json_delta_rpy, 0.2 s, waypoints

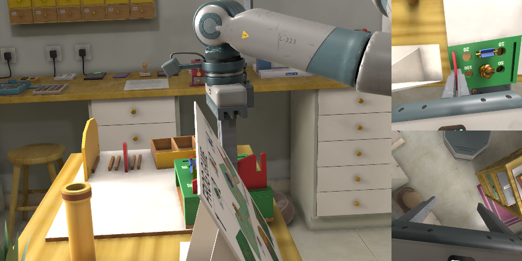R 600 -37 249, 0 0 -100, 0 100 0, 128. L 198 664 86, -2 -2 -100, 67 -74 0, 5. Base. Camera -269 1406 406, 56 -78 -26, -82 -57 -4

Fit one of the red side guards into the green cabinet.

{"right": {"position": {"x": 0.6, "y": 0.6, "z": -0.2}}, "left": {"position": {"x": -0.3, "y": -1.0, "z": -10.8}, "rotation": {"roll": -0.6, "pitch": 0.3, "yaw": -0.1}, "grip": 0.00}, "base": {"forward": 0.1, "left": -0.1, "turn_left": -0.1}}
